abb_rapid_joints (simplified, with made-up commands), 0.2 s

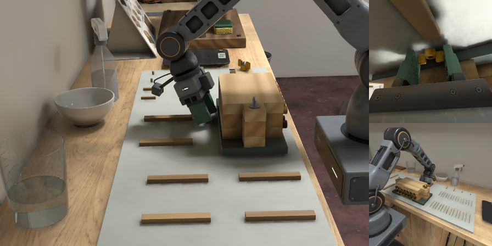R joints 8 33 99 2 71 6, 458 -51 38, -38 10 -92, -27 -96 1, 42. Torso joints 512. Base. Camera 479 1207 557, 2 -92 -40, -100 -1 -3
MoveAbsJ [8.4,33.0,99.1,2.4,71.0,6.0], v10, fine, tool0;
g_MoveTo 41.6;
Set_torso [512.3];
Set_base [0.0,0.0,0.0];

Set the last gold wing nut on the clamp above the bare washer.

MoveAbsJ [8.4,32.8,99.5,2.8,70.6,5.8], v10, fine, tool0;
g_MoveTo 33.6;
Set_base [0.1,0.0,0.0];
